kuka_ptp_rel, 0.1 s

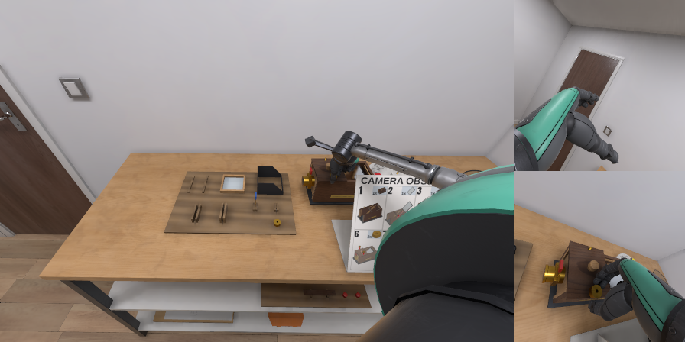R joints 4 69 -17 91 32 -67 77, 430 -564 144, -2 -1 -100, 51 -86 0, 31, tips 15 23 125, 24 69 126, 6 69 125, -10 42 60, -22 40 54. L joints 21 44 54 115 82 -73 47, 380 459 681, 69 -71 -15, -69 -58 -44, 96, tips 15 12 123, 21 -106 124, 4 -106 125, -13 -107 122, -28 -104 102. Torso joints 419. Base. Head -30 41. Camera 75 -42 667, 65 -37 -66, -50 -87 0

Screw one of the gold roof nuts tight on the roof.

R: PTP_REL {A1 -3.23, A2 3.55, A3 0.28, A4 -0.78, A5 6.25, A6 8.72, A7 -9.37}
R: GRIP(29.9)
